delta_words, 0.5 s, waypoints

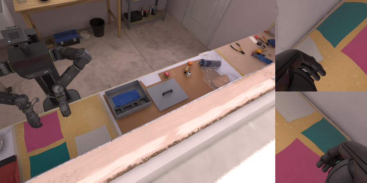R -615 1134 473, 4 100 3, 52 0 -86, 36, tips 12 15 105, 18 63 106, 3 64 106, -11 64 102, -24 66 91. L -463 1133 551, -5 100 -2, -41 0 91, 36, tips 12 -15 104, 18 -63 105, 3 -64 105, -11 -64 102, -23 -66 92. Base. Camera 1248, 6 83 56, 100 -7 0

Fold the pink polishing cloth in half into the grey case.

R right 1 tipnear 1 open 1t500500500i500500500m500500499r500500500l500500500 L right 1 tipaway 0 open 1t500500500i500501500m500500500r500500500l500500500 B494413499
